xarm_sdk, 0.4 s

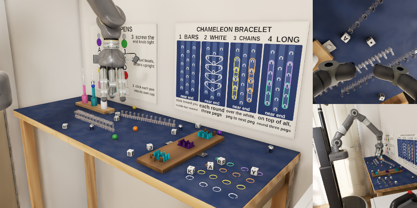R 576 28 89, -9 -4 -100, -67 -73 9, 23, tips 0 -25 158, 30 125 157, 0 22 160, -30 124 157. Base. Camera -156 -706 336, 78 57 -26, 59 -81 0
arm.set_servo_cartesian([575.9, 28.3, 88.6, 175.0, 2.2, -42.8])
arm.set_gripper_position(130)
arm.move_thumb(0.0, -24.6, 157.7)
arm.move_index(30.3, 124.9, 156.7)
arm.move_middle(0.0, 22.0, 160.2)
arm.move_ring(-30.3, 124.5, 156.9)
base.move(0.0, 0.0, 0.0)

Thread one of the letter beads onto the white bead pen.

arm.set_servo_cartesian([571.3, 5.1, 30.9, 174.4, 11.2, -13.3])
arm.set_gripper_position(131)
arm.move_thumb(0.0, -24.5, 157.7)
arm.move_index(30.3, 125.4, 156.0)
arm.move_middle(0.0, 22.2, 160.3)
arm.move_ring(-30.3, 124.1, 157.3)
